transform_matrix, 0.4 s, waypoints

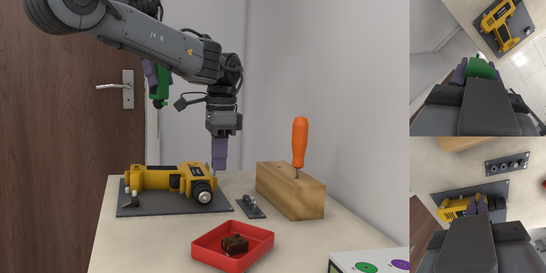R 310 -65 72, 0 0 -100, 0 -100 0, 8. L 197 172 240, 20 -26 -95, -76 -65 1, 46. Base. Camera 126 -878 297, 18 96 -19, 98 -18 2
right matrix: 1.000 -0.003 -0.003 0.310 -0.003 -1.000 -0.003 -0.065 -0.003 0.003 -1.000 0.072; gripper: 0.008
left matrix: 0.614 -0.763 0.202 0.197 -0.719 -0.646 -0.256 0.172 0.326 0.012 -0.945 0.240; gripper: 0.046
base: 0.000 0.000 0.000

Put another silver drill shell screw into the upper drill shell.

right matrix: 1.000 -0.002 -0.003 0.310 -0.002 -1.000 -0.003 -0.065 -0.003 0.003 -1.000 0.069; gripper: 0.000
left matrix: 0.612 -0.764 0.204 0.197 -0.719 -0.645 -0.258 0.172 0.328 0.011 -0.945 0.241; gripper: 0.037
